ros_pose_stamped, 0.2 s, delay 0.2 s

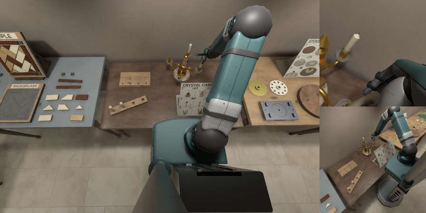R 646 -148 252, 0 1 -100, 96 -29 -1, 14, tips 15 30 124, 24 57 125, 6 60 125. Base. Head 0 69. Camera -4 173 988, 36 0 -93, 0 -100 0
pose: {position: {x: 0.6460, y: -0.1484, z: 0.2523}, orientation: {x: -0.802, y: -0.597, z: -0.003, w: 0.006}}
gripper: {position: 0.0136}
thumb: {thumb_x: 0.0149, thumb_y: 0.0298, thumb_z: 0.1241}
index: {index_x: 0.0243, index_y: 0.0570, index_z: 0.1253}
middle: {middle_x: 0.0063, middle_y: 0.0599, middle_z: 0.1253}
base: {forward: 0.0000, left: 0.0000, turn_left: 0.000}
head: {pan: 0.000, tilt: 1.200}

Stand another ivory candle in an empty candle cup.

pose: {position: {x: 0.6460, y: -0.1490, z: 0.2369}, orientation: {x: -0.805, y: -0.594, z: -0.005, w: 0.010}}
gripper: {position: 0.0000}
thumb: {thumb_x: 0.0168, thumb_y: 0.0437, thumb_z: 0.1201}
index: {index_x: 0.0221, index_y: 0.0508, index_z: 0.1235}
middle: {middle_x: 0.0058, middle_y: 0.0533, middle_z: 0.1222}
base: {forward: 0.0001, left: 0.0000, turn_left: 0.000}
head: {pan: 0.000, tilt: 1.198}
